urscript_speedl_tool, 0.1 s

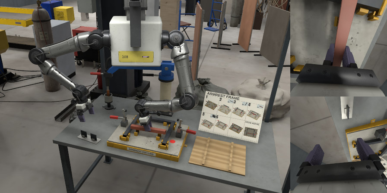R -375 919 1484, 19 98 -9, 41 0 91, 94. L 27 1035 1518, 28 95 -9, -32 1 -95, 25. Base. Camera 1157, 0 46 89, 100 0 0

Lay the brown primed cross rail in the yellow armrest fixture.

speedl(in_tool([0.000, 0.000, 0.000, 0.00, 0.00, 0.00]), a=5) # right
rq_move(0) # right
speedl(in_tool([-0.013, 0.003, 0.029, -0.03, 0.03, -0.01]), a=5) # left
rq_move(254) # left
set_base([0.000, 0.000, 0.00])
